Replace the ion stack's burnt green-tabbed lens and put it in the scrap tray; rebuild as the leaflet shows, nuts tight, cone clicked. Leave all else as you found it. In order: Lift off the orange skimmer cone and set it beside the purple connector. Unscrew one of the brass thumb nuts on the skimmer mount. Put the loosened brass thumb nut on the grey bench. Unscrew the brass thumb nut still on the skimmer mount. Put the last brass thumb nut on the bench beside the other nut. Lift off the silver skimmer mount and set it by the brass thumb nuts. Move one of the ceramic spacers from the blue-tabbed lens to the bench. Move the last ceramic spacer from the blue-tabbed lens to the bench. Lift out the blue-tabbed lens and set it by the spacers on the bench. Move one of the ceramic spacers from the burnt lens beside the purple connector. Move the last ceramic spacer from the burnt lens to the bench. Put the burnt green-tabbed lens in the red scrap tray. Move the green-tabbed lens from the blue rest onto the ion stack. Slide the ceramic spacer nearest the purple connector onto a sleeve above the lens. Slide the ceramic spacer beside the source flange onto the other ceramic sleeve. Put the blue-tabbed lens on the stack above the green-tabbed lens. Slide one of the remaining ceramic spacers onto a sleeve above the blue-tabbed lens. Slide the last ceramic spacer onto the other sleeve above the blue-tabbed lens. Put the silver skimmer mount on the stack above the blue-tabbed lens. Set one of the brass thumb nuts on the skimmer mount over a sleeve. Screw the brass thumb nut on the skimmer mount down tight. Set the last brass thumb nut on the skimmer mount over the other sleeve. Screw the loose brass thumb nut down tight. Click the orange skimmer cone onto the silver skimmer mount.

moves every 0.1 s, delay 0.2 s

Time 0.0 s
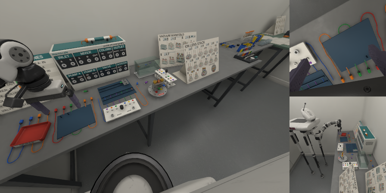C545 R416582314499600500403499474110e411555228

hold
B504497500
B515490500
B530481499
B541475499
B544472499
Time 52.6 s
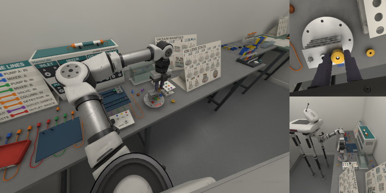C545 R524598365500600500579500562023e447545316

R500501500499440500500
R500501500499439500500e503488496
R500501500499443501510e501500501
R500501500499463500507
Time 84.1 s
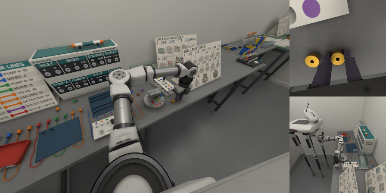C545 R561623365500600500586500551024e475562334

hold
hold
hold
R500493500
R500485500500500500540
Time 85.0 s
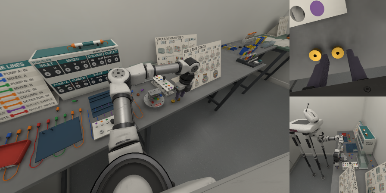C545 R561610365500600500587500549045e475558333

R476455498500503500537
R462464498500503500500
R452480497500503500500
R447492496500504500500
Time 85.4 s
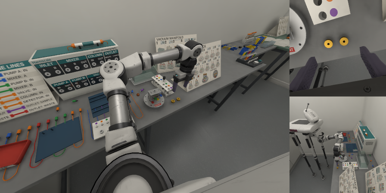C545 R552595364500600500589500546089e469550329

R445500495500504500500e455506480
R447502495500503501500e457508479
R454503496500502500500
R462503497
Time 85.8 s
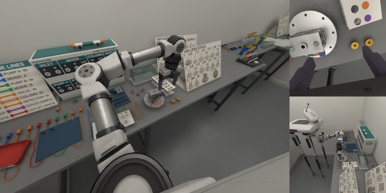C545 R531593363500600501591499542089e451551321

R473502498499501500500
R483501499
R493501499
hold
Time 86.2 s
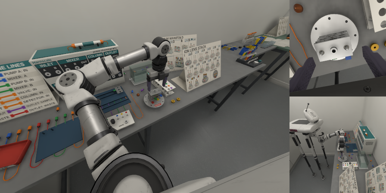C545 R519594362500600500592500540089e442553315

hold
hold
R500508501
R500516501
R500520500
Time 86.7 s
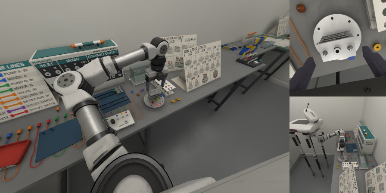C545 R518596362500600500592500540089e441553315

R500517500
R500513500501500501500
R500509500
R500505500500500500500
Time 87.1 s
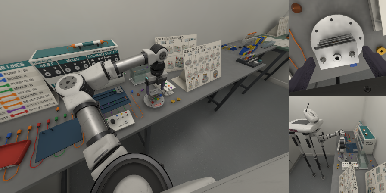C545 R518602362499600501592500540089e440556315

hold
hold
R500500500500500500460
R500500500500500500460
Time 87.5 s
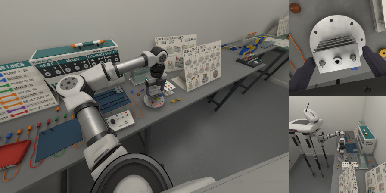C545 R518603362500600500592500540089e440557315

R500500500500500500460
R500500500500500500460
R500500500500500500490
R500500500500500500490
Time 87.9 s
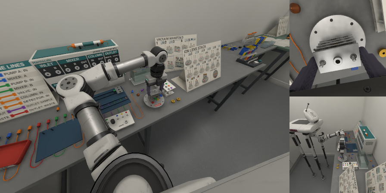C545 R518603362500600500592500540075e440557315

R500500500500500500490
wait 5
R500497500
R500495500
R500491500
R500487500
R500480500
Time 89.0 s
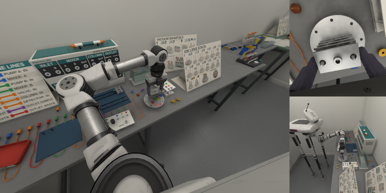C545 R518602362500600500592500540075e441556315

R501477500
R504481500
R507489500
R506495500
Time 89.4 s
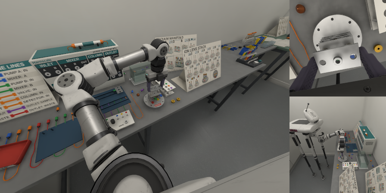C545 R519594362500600500592500540075e442552315

hold
hold
hold
hold
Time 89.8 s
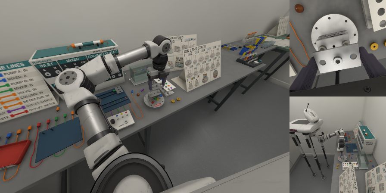C545 R520592362500600500592500540075e443551316

R505498500
R512496500
R525496501
R537498501e528498518
R547499501e535498521
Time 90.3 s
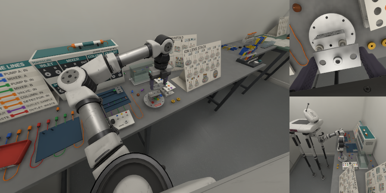C545 R527591362500600500591500540075e447550318

R550501501e539498521
R550508501e539502520
R546519501e537506518
R536532502e528513515
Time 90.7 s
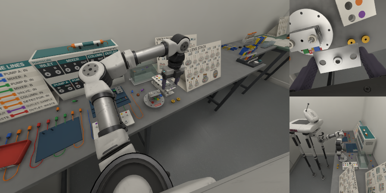C545 R547593362499600500592500540075e462549326

R525541501
R513546500
R506546500500499500500
R501539500
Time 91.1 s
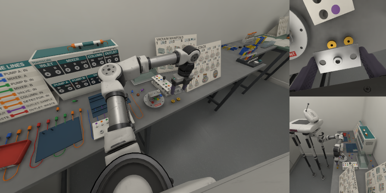C545 R555607363500600500592500540075e470556331

R500531500
R500520500
R500513500
R500506500
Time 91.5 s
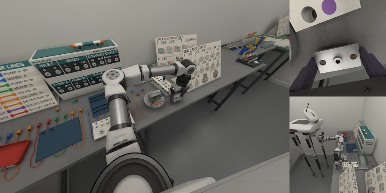C545 R556621363499600500591501541075e470562332

R500504500500500500514
R500502500
hold
hold
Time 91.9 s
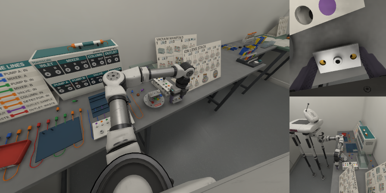C545 R556623363500600500591500541075e470563333

hold
hold
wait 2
R500493500
R500484500500500500460
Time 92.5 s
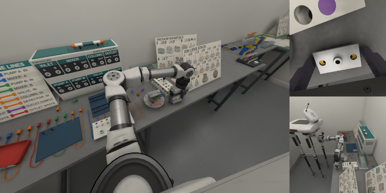C545 R556623363499600500591501541089e470563333

R500469500500500500460
R499457500500500500460
R495449500500500500460
R488448499500500500460e493478492
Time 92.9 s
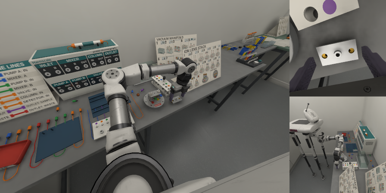C545 R556609363499600500591500541065e470557332

R475455498500500500470e482481488
R462466497e470487484
R451482496e460495481
R446495495
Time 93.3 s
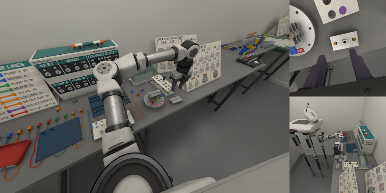C545 R547594362500600500591500541029e463549327

R444502495
R445504495
R452503495500500500500
R461503496
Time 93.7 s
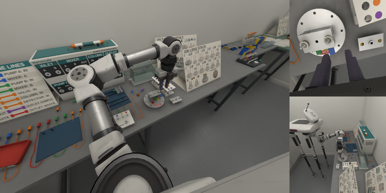C545 R522594360500600500591500541028e446551317

R473502497
R483501499
R492500499
hold
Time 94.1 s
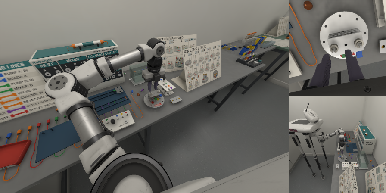C545 R512594359500600500591500541028e437552311

R500500500
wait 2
R500509500
R500517501
R500521501
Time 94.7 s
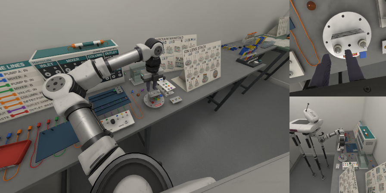C545 R512595359500600500591500541028e436553310

R500519501e498512502
R500514500
R500510500
hold
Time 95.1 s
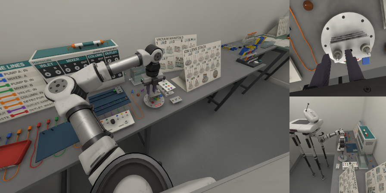C545 R512602359500600500591500541028e435557311

hold
R500500500
R500500500500500500472
hold
hold
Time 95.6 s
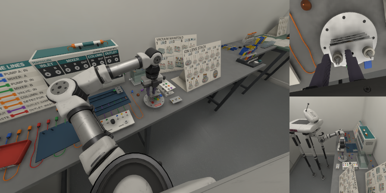C545 R512604359499600500591500541028e435558311

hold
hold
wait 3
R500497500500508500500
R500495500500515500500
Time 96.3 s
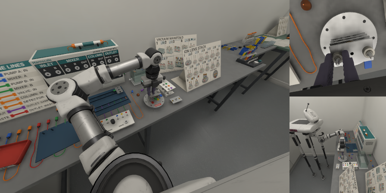C545 R512604359499600500591500541018e435558311

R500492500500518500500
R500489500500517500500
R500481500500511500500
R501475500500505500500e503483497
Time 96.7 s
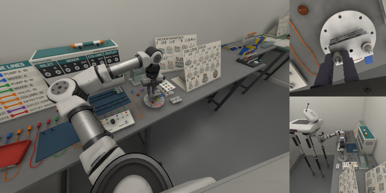C545 R512601359499600500597501523018e436557311

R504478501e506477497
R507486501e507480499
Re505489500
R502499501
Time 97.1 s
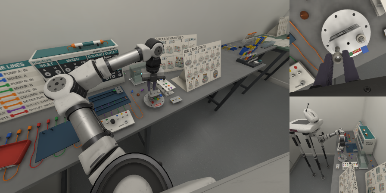C545 R513593360499600500599500516018e438550311

hold
hold
hold
R506498500
